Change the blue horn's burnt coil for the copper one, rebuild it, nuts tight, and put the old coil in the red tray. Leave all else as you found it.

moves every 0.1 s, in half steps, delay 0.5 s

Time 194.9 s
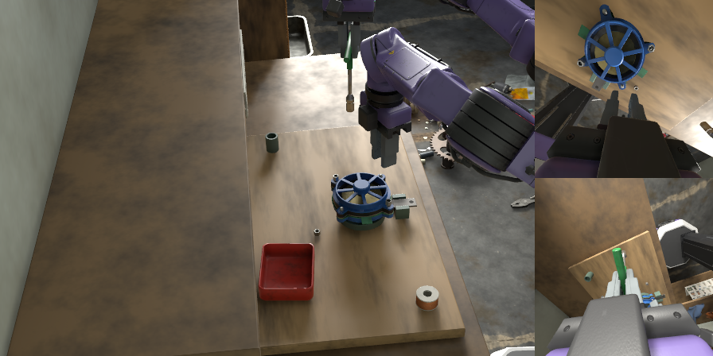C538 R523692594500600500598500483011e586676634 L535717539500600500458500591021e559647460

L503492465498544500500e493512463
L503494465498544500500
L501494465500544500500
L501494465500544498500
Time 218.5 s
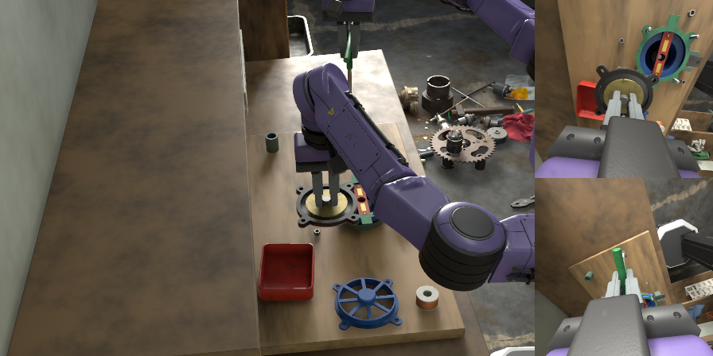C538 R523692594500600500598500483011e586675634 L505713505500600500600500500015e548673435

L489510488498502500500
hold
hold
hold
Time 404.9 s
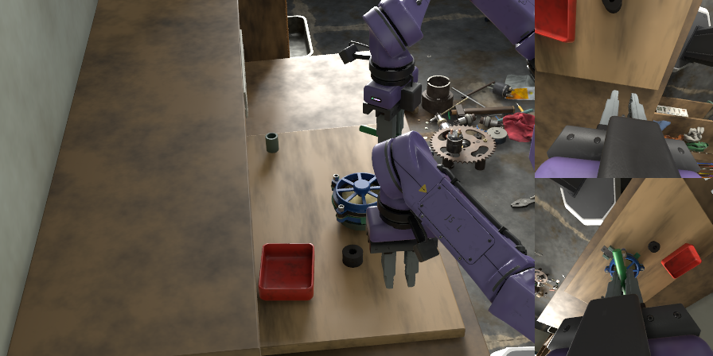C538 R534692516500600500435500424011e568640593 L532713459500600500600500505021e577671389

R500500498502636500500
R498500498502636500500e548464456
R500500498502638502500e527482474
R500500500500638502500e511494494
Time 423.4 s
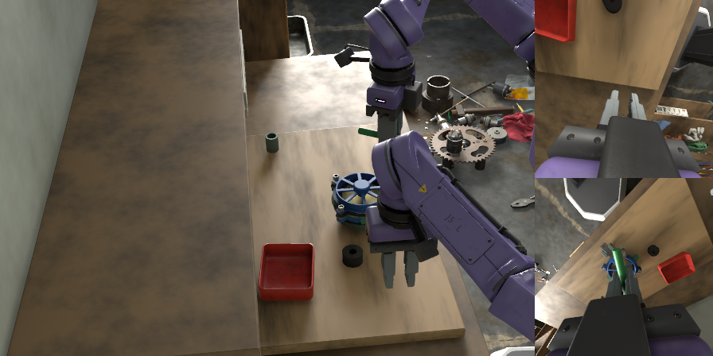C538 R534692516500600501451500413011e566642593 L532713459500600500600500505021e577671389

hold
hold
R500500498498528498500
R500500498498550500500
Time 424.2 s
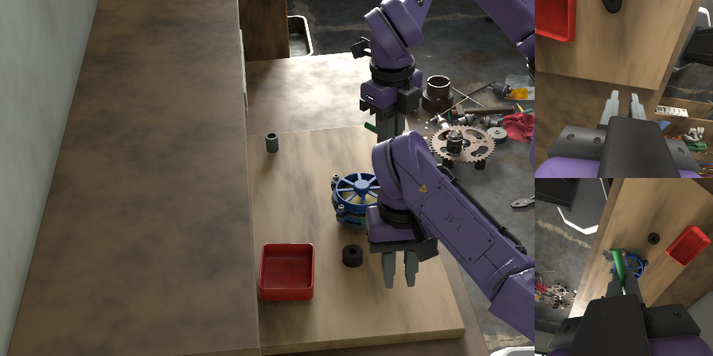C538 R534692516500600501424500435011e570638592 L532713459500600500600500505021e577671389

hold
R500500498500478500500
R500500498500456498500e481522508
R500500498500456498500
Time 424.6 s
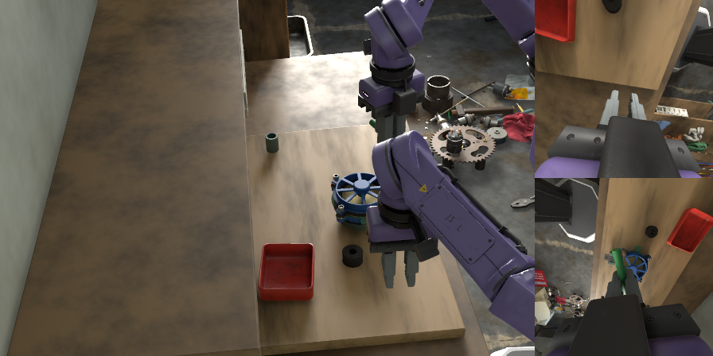C538 R534692516500600501411500453011e572635591 L532713459500600500600500505021e577671389

R500498500498476498500
R500492500
R502482500
R502474498
R502474498
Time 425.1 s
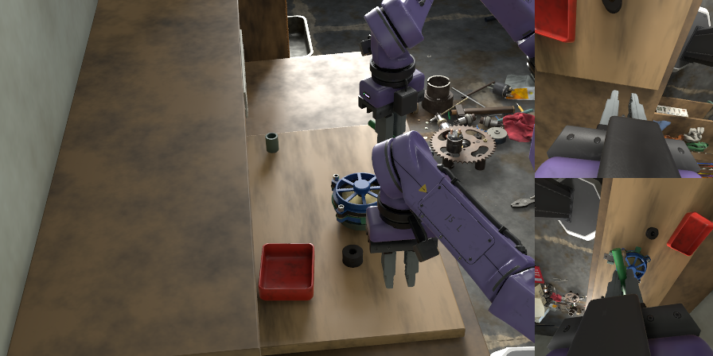C538 R534692516500600501417500445011e571636591 L532713459500600500600500505021e577671389

R502480500
R500490502
hold
R500498500
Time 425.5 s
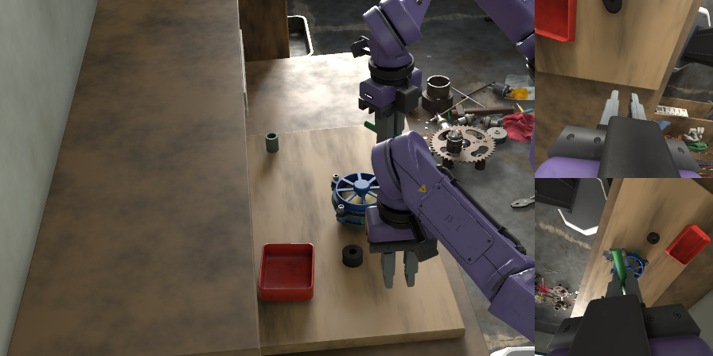C538 R534691516500600501423500436011e570638592 L532713459500600500600500505021e577671389

hold
R500496500
R494486509498496502500
R486474521495490503500
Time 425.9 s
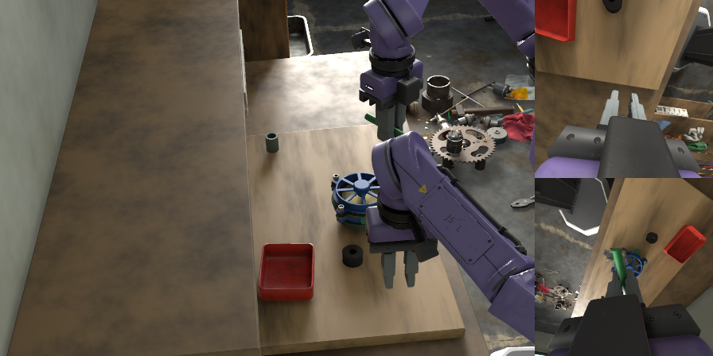C538 R534687516500600500423500436011e571636591 L532713459500600500600500505021e577671389

R469468547489480504500
R452474569484470503500
R438486588480464504500e494558581
R431496593478460504500
R429504592478460504500
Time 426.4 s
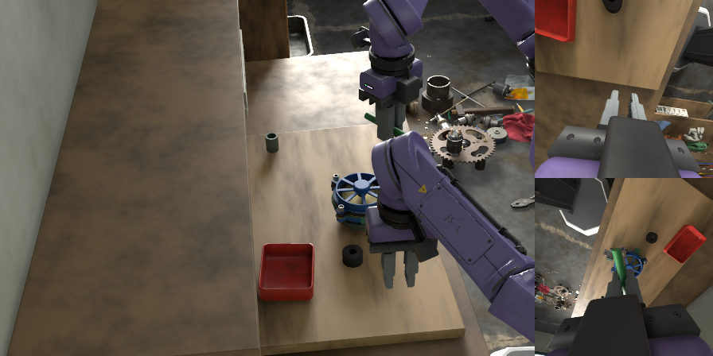C538 R534687516500600500423500436011e571636591 L532713459500600500600500505021e577671389

R432508587480462502500
R441510571484470501500
R454512554486476501500
R474508532
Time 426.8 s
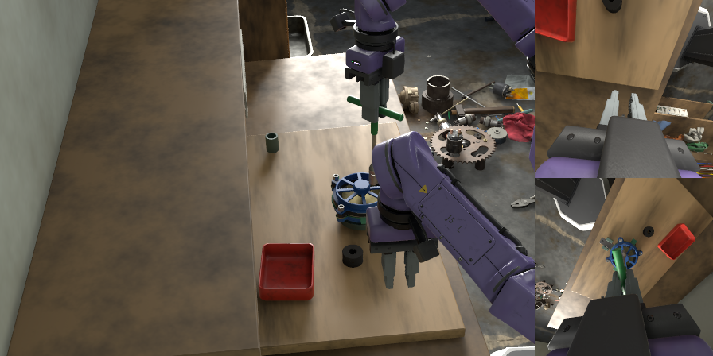C538 R528682524498600493432494427011e572641601 L532713459500600500600500505021e577671389

hold
hold
hold
hold
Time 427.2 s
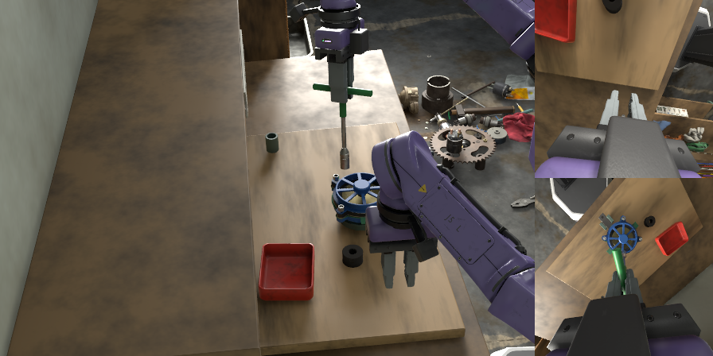C538 R515683542501598479453481414011e570652612 L532713459500600500600500505021e577671389

R500500500
hold
R500506500500498500500
R500518500
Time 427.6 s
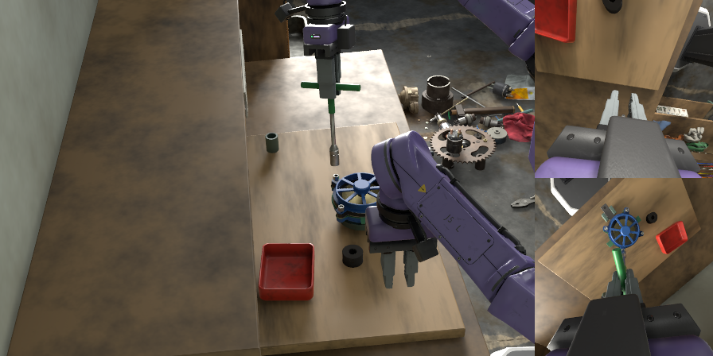C538 R511685546502597475458478412011e570655614 L532713459500600500600500505021e577671389

R500528500
R500530500500500498500
R500522500
R501510496
R502502489
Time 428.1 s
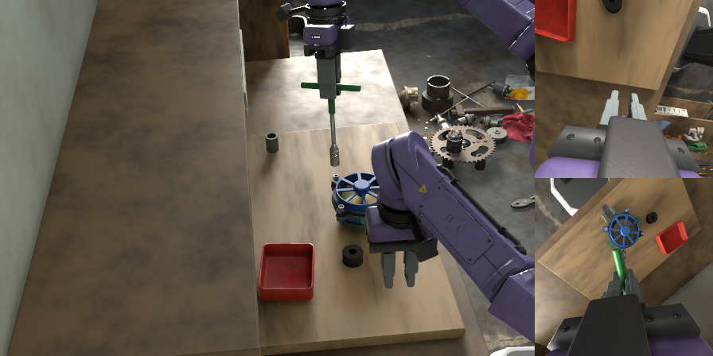C538 R511685546501597475458478412011e570655614 L532713459500600500600500505021e577671389

R503500485
R502500479504500501500e489500488
R504498477511500502500
R503498473519500502500
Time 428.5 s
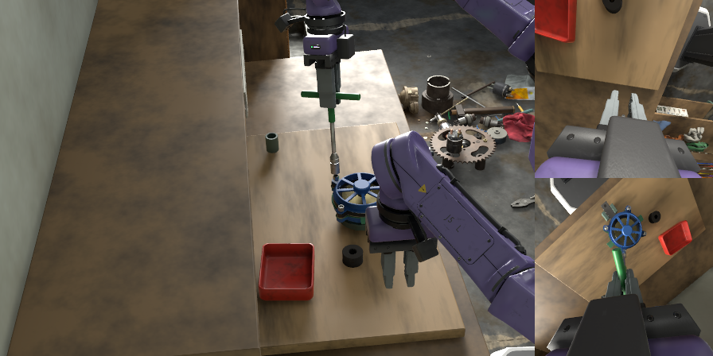C538 R511690546502597475459478411011e570657615 L532713459500600500600500505021e577671389

R504494469521500502500
R504496469523500502500
R503496473521500502500
R502498481517500503500
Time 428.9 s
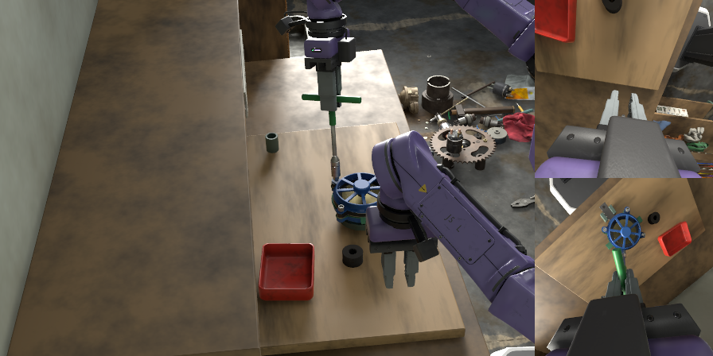C538 R512690544502597476459479411011e569657614 L532713459500600500600500505021e577671389

R502500489513500502500
R501500496
hold
hold
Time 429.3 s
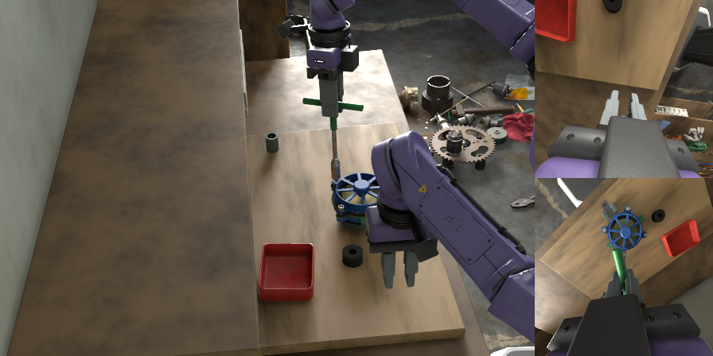C538 R512690539500599490459491409011e566652606 L532713459500600500600500505021e577671389

R502506500502500500500
R502510500504506499500
R502512500504544499500
R502506502502586500500e515474491
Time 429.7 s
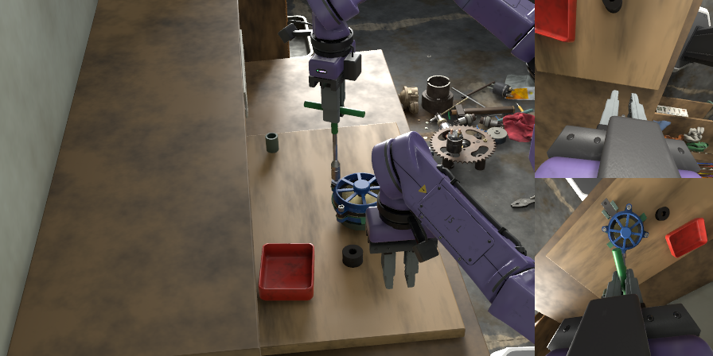C538 R512690537500600499459498409011e565649601 L532713459500600500600500505021e577671389

R502500502502618500500
R502498502502628500500
R500498502502630500500e526454476
R500498502502630500500
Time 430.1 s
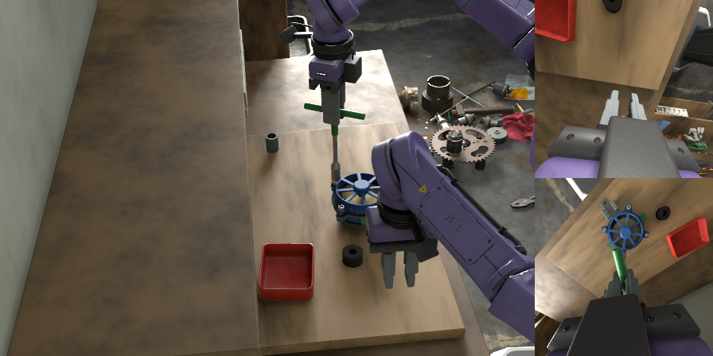C538 R512691536500600500457499410011e565649601 L532713459500600500600500505021e577671389

R500498502502630500500
R500498502502630500500e528458468
R500498502502630500500
R500498500502628500500
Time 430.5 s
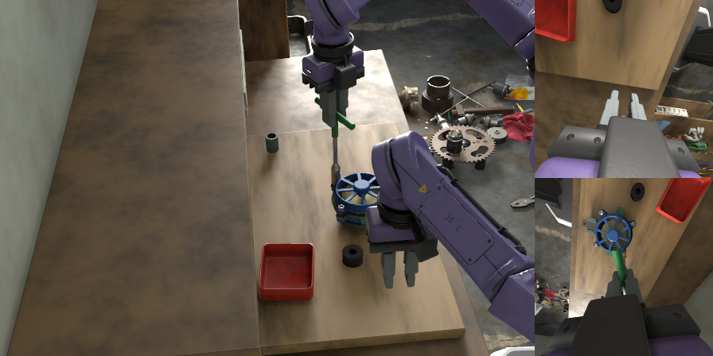C538 R512692537500600500410500457011e568644599 L532713459500600500600500505021e577671389

R500498500502628500500
R500498500502630502500e532462455
R500498502502630502500
R500498502502630502500
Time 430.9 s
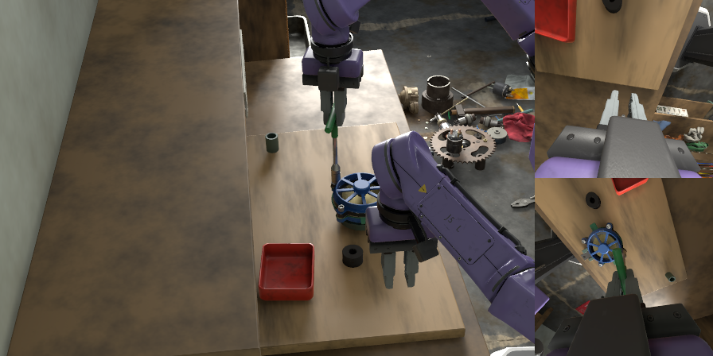C538 R513692537500600500406501534011e573636595 L532713459500600500600500505021e577671389

R498498502502630502500
R498498502502630502500e529474443
R498498500502630502500
R498498502502630502500
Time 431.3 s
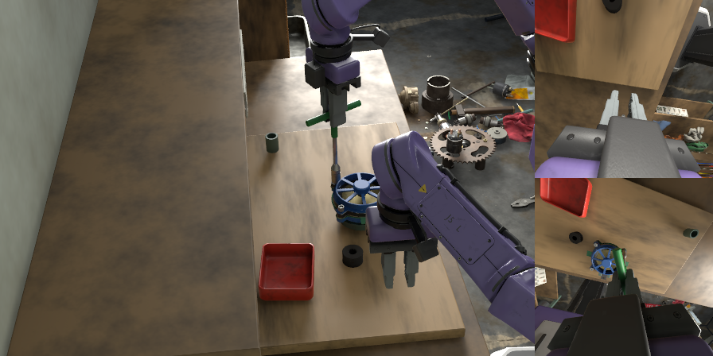C538 R513692536501600500457501590011e578629587 L532713459500600500600500505021e577671389

R498498502502630502500
R498498502504622501500
R500498502504586501500
hold
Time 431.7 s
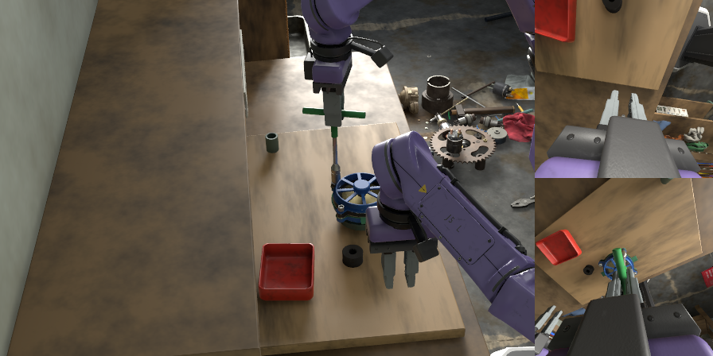C538 R513692536501600499534501594011e584624578 L532713459500600500600500505021e577671389

R500498502
hold
hold
R498500502502498502513
